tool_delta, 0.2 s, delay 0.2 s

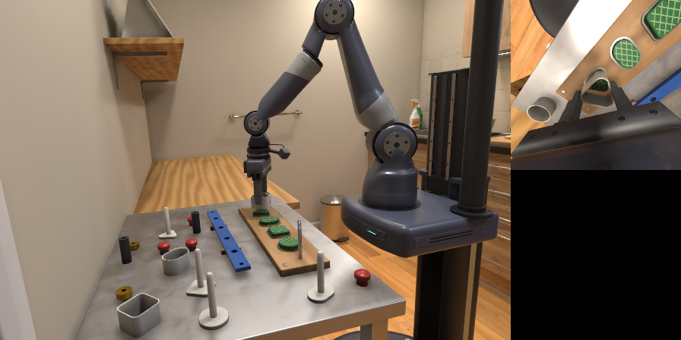R 3 270 907, 0 100 0, -26 0 -97, 52. Base. Camera 342, -1 20 98, 100 6 0

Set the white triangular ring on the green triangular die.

R501500519500500500490 B500500500
